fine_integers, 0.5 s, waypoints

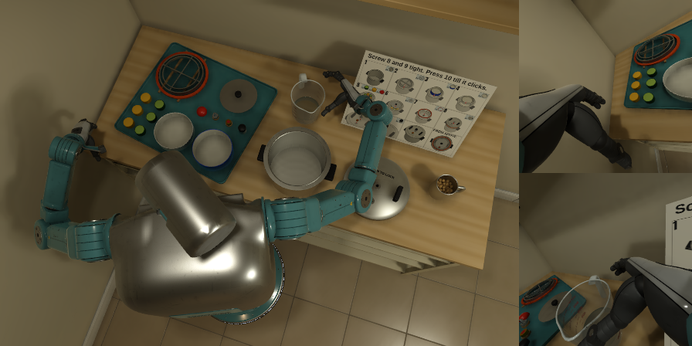R 519 -429 156, 18 85 -50, 98 -21 0, 96, tips 15 -29 112, 21 123 113, 4 123 114. L 418 350 202, 0 1 -100, -99 -17 0, 96, tips 15 12 123, 21 -106 124, 4 -106 125. Base. Camera -137 -198 1395, 30 1 -95, -11 -99 -5
51940,-42882,15560,-17752,-14382,-10221,9600,1501,-2944,11225,2120,12272,11323,393,12334,11414,41775,34966,20233,-23986,20173,123,9600,1518,1197,12310,2120,-10565,12424,408,-10618,12530,0,0,0

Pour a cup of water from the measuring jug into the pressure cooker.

52555,-39649,9816,-17622,-14370,-10198,9600,1519,-2943,11223,2111,12249,11324,394,12331,11404,41813,34977,20201,-23986,20174,123,9600,1518,1197,12310,2120,-10564,12425,408,-10618,12530,-5,0,0
